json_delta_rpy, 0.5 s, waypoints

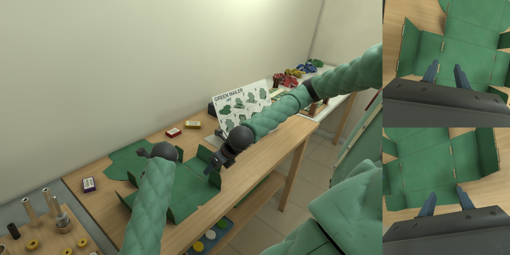R 561 -131 103, 47 6 -88, -16 -97 -16, 50. L 690 62 108, 40 -18 -90, -23 -97 9, 40. Base. Camera 211 551 770, 47 -71 -53, -83 -56 2

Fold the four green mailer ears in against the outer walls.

{"right": {"position": {"x": -9.2, "y": -23.1, "z": -7.6}, "rotation": {"roll": -11.9, "pitch": -17.0, "yaw": -2.3}, "grip": 0.37}, "left": {"position": {"x": 26.0, "y": 7.7, "z": -3.2}, "rotation": {"roll": 3.1, "pitch": -8.6, "yaw": 1.0}}, "base": {"forward": 0.1, "left": 0.0, "turn_left": 0.0}}
